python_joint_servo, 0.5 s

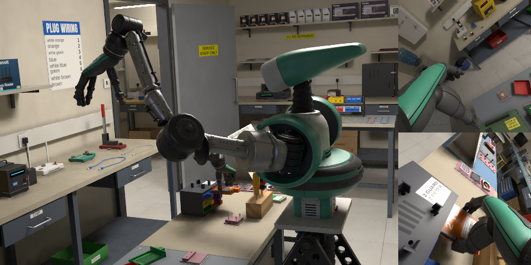R joints 68 58 -86 59 51 -81 106, 486 -582 100, -4 1 -100, -11 -99 -1, 70, tips 15 5 125, 23 90 126, 6 90 125, -10 43 56, -22 42 51. L joints 105 48 -45 78 69 -113 19, 482 330 624, 0 0 -100, -100 1 0, 96, tips 15 12 123, 21 -106 124, 4 -106 125, -13 -107 122, -28 -104 102. Torso joints 406. Base. Camera -290 1462 763, 39 -90 -18, -92 -39 -6
right.servo_j([1.182, 1.015, -1.494, 1.032, 0.884, -1.406, 1.845])
right.gripper.move(0.070)
right.move_thumb(0.015, 0.005, 0.125)
right.move_index(0.023, 0.090, 0.126)
right.move_middle(0.006, 0.090, 0.125)
right.move_ring(-0.010, 0.043, 0.056)
right.move_little(-0.022, 0.042, 0.051)
left.servo_j([1.837, 0.837, -0.785, 1.359, 1.198, -1.972, 0.340])
left.gripper.move(0.096)
left.move_thumb(0.015, 0.012, 0.123)
left.move_index(0.021, -0.106, 0.124)
left.move_middle(0.004, -0.106, 0.125)
left.move_ring(-0.013, -0.107, 0.122)
left.move_little(-0.028, -0.104, 0.102)
torso.move(0.406)
base.move(0.000, 0.000, 0.000)

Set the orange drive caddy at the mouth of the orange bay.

right.servo_j([1.189, 0.971, -1.485, 0.962, 0.878, -1.389, 1.826])
right.gripper.move(0.056)
right.move_thumb(0.018, 0.047, 0.117)
right.move_index(0.022, 0.066, 0.124)
right.move_middle(0.005, 0.071, 0.122)
right.move_ring(-0.010, 0.044, 0.055)
right.move_little(-0.021, 0.041, 0.052)
left.servo_j([1.837, 0.838, -0.785, 1.360, 1.198, -1.972, 0.340])
